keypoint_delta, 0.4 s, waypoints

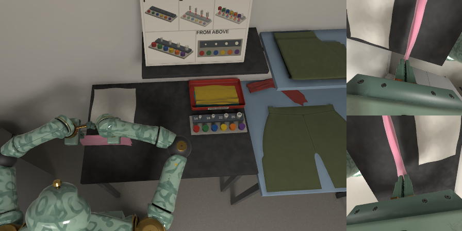R -249 1018 430, -1 97 24, -5 -24 97, 3. L -423 1018 422, -1 98 22, 5 22 -97, 2. Base. Camera 1197, 0 89 46, 100 0 0

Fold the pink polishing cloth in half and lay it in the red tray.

R502505503496487552496473556 L502505502496487554496473558 B500500500
